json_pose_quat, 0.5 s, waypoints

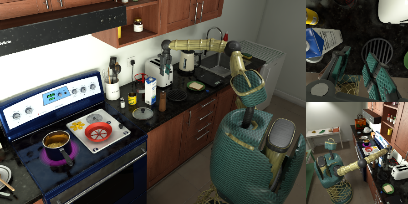R 816 -395 244, 1 3 -100, -47 -88 -3, 40. Base. Camera -121 1206 1224, 45 -69 -57, -83 -56 2
{"arm": {"position": [0.816, -0.395, 0.244], "rotation": [0.016, -0.970, 0.242, -0.003], "gripper": 0.040}, "base": [0.000, 0.000, 0.000]}

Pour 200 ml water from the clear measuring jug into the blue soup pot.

{"arm": {"position": [0.940, -0.423, 0.206], "rotation": [0.021, -0.934, 0.356, -0.010]}, "base": [0.000, 0.000, -0.001]}
